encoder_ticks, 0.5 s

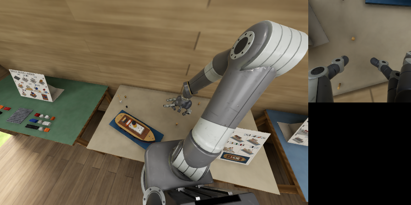R joints 43 25 28 134 -28 28 -56, 428 -104 174, 2 4 -100, 64 77 5, 57, tips 0 -41 176, 30 120 161, 0 40 178, -30 125 156. Torso joints 888. Base. Camera 12 148 926, 57 -7 -82, -12 -99 0
2538,2336,2361,3568,1725,2372,1408,57,0,-41,176,30,120,161,0,40,178,-30,125,156,888,0,0,2048

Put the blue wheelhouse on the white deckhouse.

2569,2371,2249,3509,1777,2360,1617,58,0,-41,176,30,123,159,0,40,178,-30,125,156,887,0,0,2048
